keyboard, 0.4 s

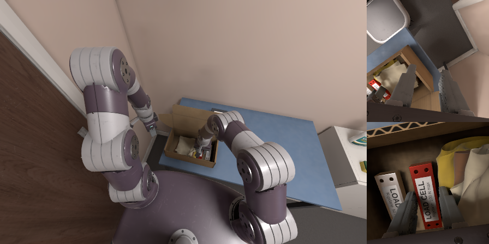R 114 853 358, 0 100 -1, -97 0 24, 36. L -168 636 381, 0 100 0, -51 0 86, 38. Base. Camera 1679, 0 82 57, 100 0 0

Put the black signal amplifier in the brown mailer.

R> r51
